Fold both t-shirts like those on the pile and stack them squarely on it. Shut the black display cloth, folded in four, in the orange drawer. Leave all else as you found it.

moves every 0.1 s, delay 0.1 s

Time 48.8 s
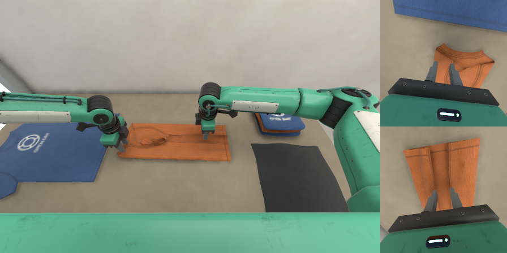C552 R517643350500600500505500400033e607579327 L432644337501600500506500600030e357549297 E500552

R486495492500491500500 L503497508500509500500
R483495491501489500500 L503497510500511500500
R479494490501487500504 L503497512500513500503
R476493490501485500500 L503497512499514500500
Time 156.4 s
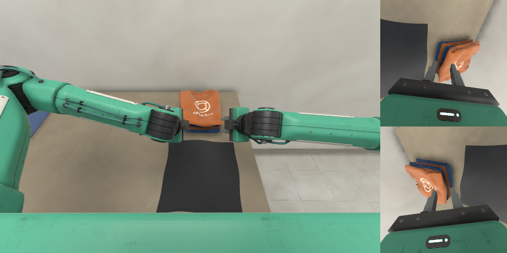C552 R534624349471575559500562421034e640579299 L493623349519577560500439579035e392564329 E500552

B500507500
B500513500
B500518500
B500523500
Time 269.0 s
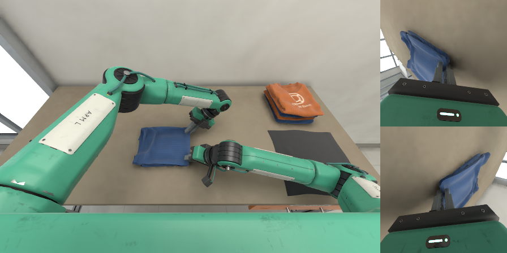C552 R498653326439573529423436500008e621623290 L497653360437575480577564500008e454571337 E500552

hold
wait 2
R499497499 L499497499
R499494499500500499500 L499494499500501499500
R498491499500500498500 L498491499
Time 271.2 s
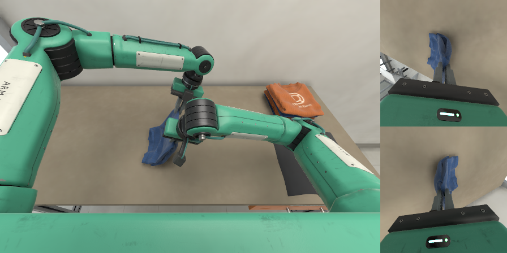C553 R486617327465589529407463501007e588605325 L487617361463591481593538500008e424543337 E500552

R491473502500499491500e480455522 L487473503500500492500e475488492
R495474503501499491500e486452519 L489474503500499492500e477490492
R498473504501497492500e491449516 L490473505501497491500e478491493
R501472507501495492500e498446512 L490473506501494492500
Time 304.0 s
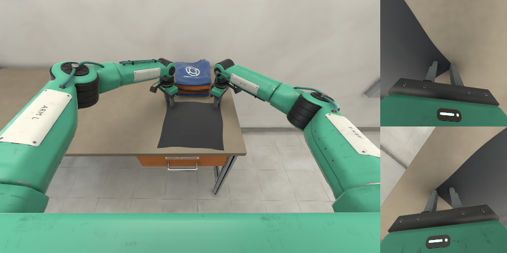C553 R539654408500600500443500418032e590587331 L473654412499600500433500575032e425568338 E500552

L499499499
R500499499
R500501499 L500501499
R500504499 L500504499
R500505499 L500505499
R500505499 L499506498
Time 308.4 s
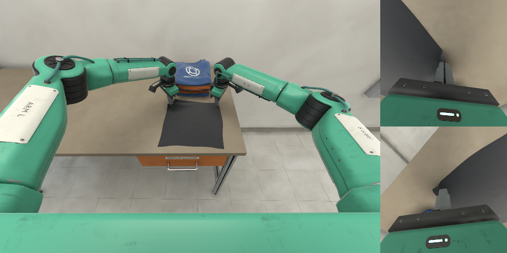C553 R537650405500600505451504413000e596585330 L475649408500600505441496581002e419563337 E500552

hold
L500499498
R500498499500501500510
R500499500500502500508
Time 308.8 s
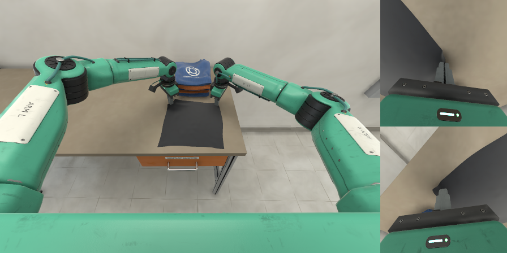C553 R537650404500600505451504413000e596585330 L475650408500600504442496581002e419563337 E500552

R499499501499503500517
R498500501498504500500
R497500501498506500519
R498501500498506500500
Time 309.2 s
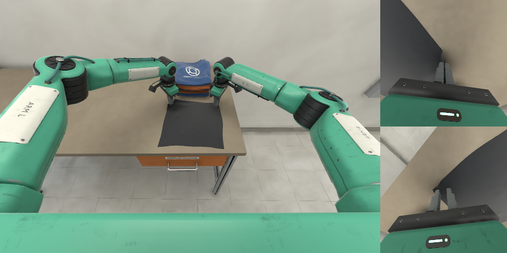C553 R537650405500600503447502415017e594585330 L475650408500600504442496581002e419563337 E500552

R499501500499506500509
R499502501499506500500
R498503501499505500500
R499505500499504500500
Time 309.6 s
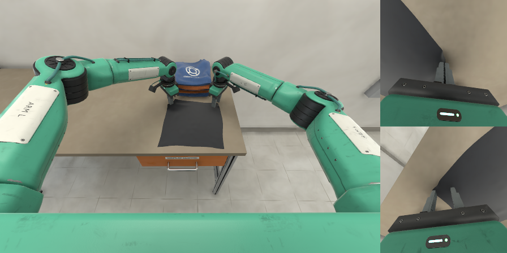C553 R536651406500600501440501420037e592586331 L475650408500600504442496581002e419563337 E500552

R499506500500503500500
R500506500
R500505499500501500500
R500502499
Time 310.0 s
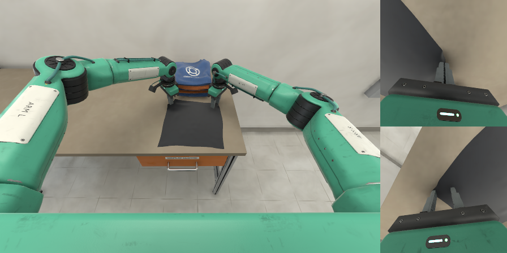C553 R536654406500600500436500423037e590587331 L475650408500600504442496581002e419563337 E500552

hold
hold
hold
R500501499
R500504499
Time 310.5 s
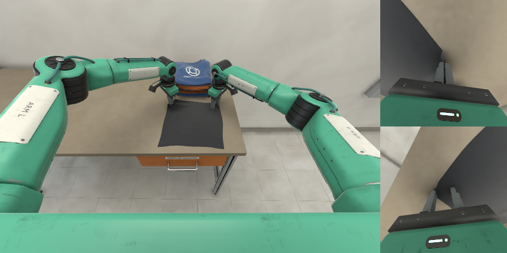C553 R536654406500600500436500423037e590587331 L475650408500600504442496581002e419563337 E500552

R500505499
R499505499
R499505498
R500505498
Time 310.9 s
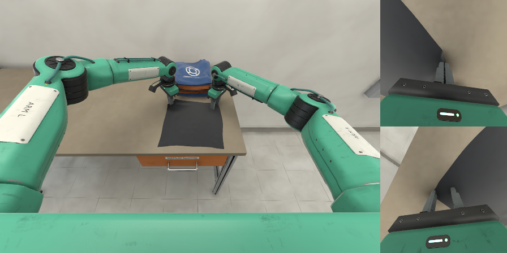C553 R536656407500600500436500423037e589588331 L475650408500600504442496581002e419563337 E500552

hold
R500504498
L500499500
R500503498500500500496
hold
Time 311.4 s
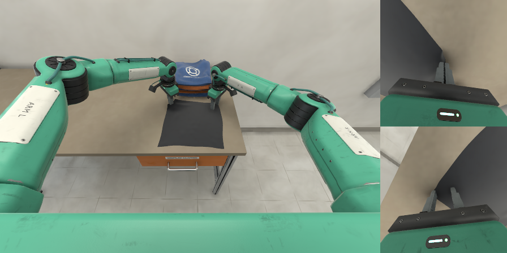C553 R536656407500600500436500423037e589588331 L475650409500600504442496581002e419564337 E500552

R499503497500500500494
hold
R499503497500500500497
R499503497
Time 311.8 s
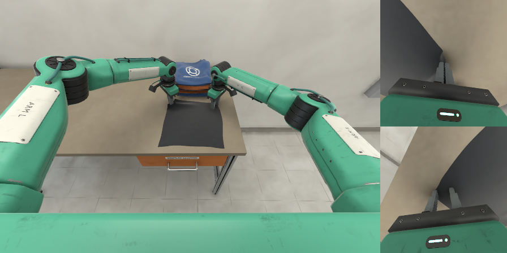C553 R536656407500600501436501423030e589588331 L475650409500600504442496581002e419563337 E500552

R499503497499500500497
R499503496
R499503496500500500497
hold
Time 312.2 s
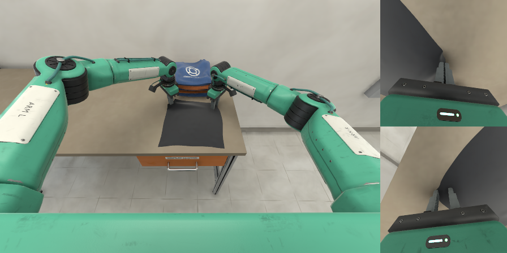C553 R535656406500600500436500423023e589588331 L475650409500600504442496581002e419563337 E500552

R499503497500500500497
R499503497
R499503497500500500497
R499503497
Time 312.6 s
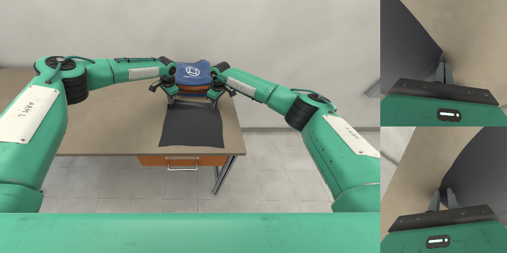C553 R535656406500600501436501423017e589588331 L475649409500600504442496581002e419563337 E500552

R499504497499500500497
R499503496
R499503496500500500497
hold
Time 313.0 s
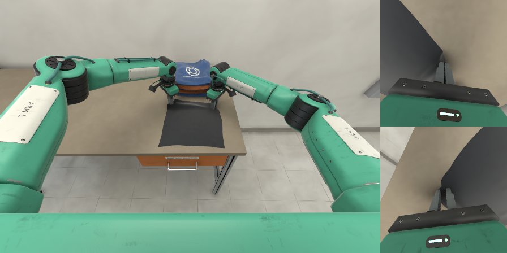C553 R535656405501600500436500423012e589588331 L475650409500600504442496581002e419563337 E500552

R499504497500500501494
R498504496499500501494
R498503495
R498503495500500500495
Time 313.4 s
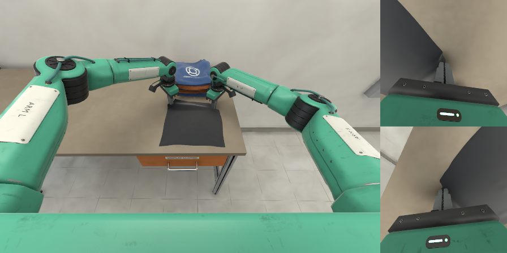C553 R534656405500600500436500423002e590588331 L475649409500600504442496581002e419563337 E500552

hold
R500504497
hold
R500503498
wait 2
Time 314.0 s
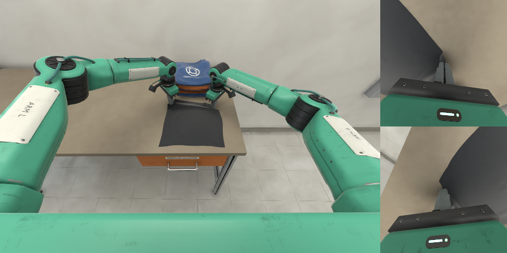C553 R534656404500600501436501423000e590588331 L475649409500600504442496581002e419563337 E500552

R501503498499500500510
R502503499499500500508
R502503500500500500506
R503503501
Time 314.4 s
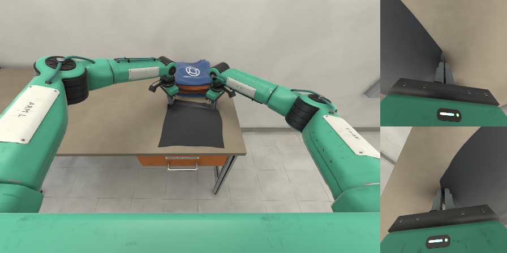C553 R534656405500600500436500423006e590588331 L475649409500600504442496581002e419563337 E500552

R503503501500500500513
R503503502
R503503502500500500507
R503503501
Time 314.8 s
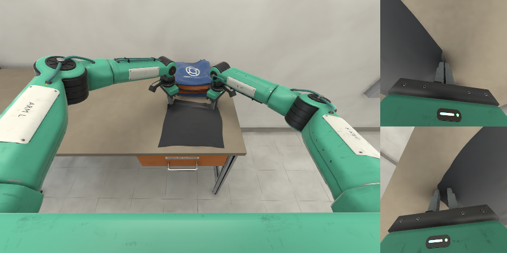C553 R535656405500600500436500423020e590588331 L475649409500600504442496581002e419563337 E500552

R503503501500500500507
R504502501
R503502501500500500507
R503503502
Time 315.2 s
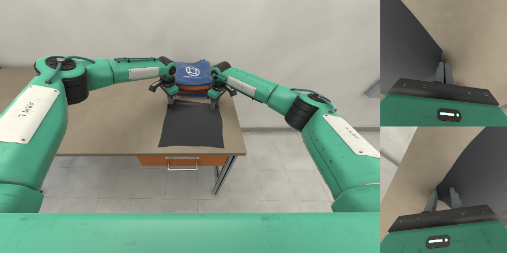C553 R536656407500600500436500423039e589588331 L475650409500600504442496581002e419563337 E500552

R502502501
R502502500
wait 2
R501503499
hold
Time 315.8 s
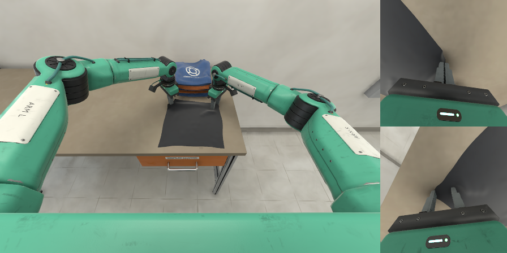C553 R536656408500600501436500423039e589588331 L475649409500600504442496581002e419563337 E500552

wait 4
R501498499
R501497498500499500500
R501493498499497500500
R501490498499496500500
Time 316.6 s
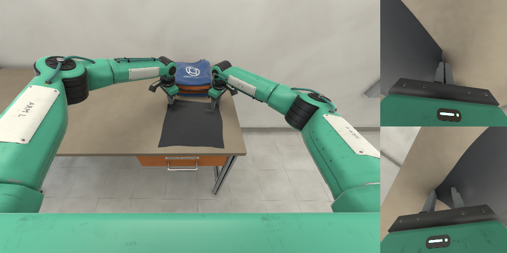C553 R537656407500600500437500422040e589588331 L475650408500600504442496581002e419563337 E500552

R501490499500493500500
R501494498500489500500
R501497498500486500500
R501498499500485500500
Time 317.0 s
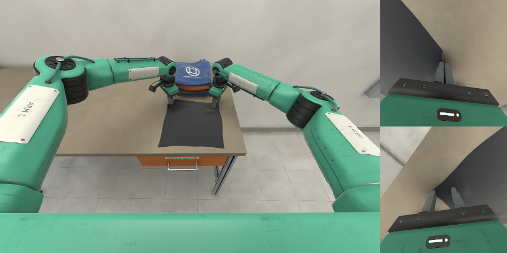C553 R537653407500600499445500417040e590586331 L475649408500600504442496581002e419563337 E500552

R502498499500485500500
R502498498500485500500
R503498498501484500500
R503498499501484500500
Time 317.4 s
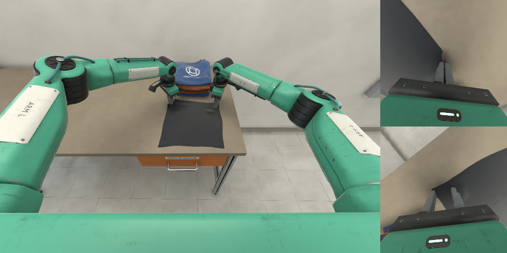C553 R538652407500600499467499406040e591585331 L475650408500600504442496581002e419563337 E500552

R503498499500484500500
R502498499500485500500
R502499499500488500500
R502499499500492500500
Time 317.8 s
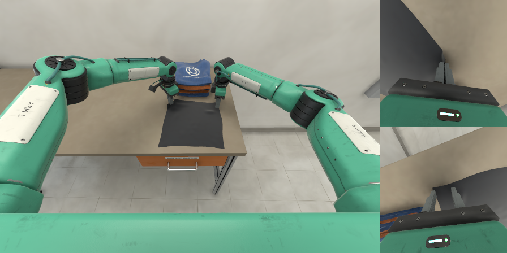C553 R539652407500600500489500401040e592585331 L475650408500600504442496581002e419563337 E500552

R501499499500496500500
hold
hold
R499501499
